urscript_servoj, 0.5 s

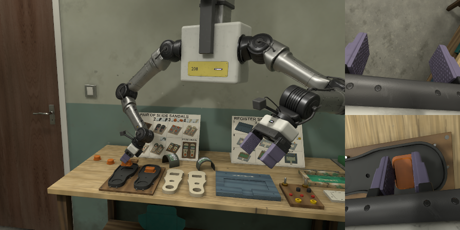R joints 9 54 -74 107 -3 -87 -40, 252 -386 85, 26 -58 -77, -91 -41 0, 29. L joints 30 57 -32 94 80 -58 151, 565 375 355, 45 -45 -77, -71 -71 0, 94. Torso joints 596. Base. Camera 1224 532 576, -83 -53 -19, -54 84 1
servoj([0.1528, 0.9427, -1.2875, 1.8659, -0.0465, -1.5186, -0.6918]) # right
rq_move(177) # right
servoj([0.5277, 0.9998, -0.5649, 1.6409, 1.4041, -1.0167, 2.6325]) # left
rq_move(0) # left
set_torso([0.596])
set_base([0.000, 0.000, 0.0000])

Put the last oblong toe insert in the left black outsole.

servoj([0.1448, 0.8900, -1.2959, 1.7600, -0.0698, -1.4619, -0.6788]) # right
rq_move(201) # right
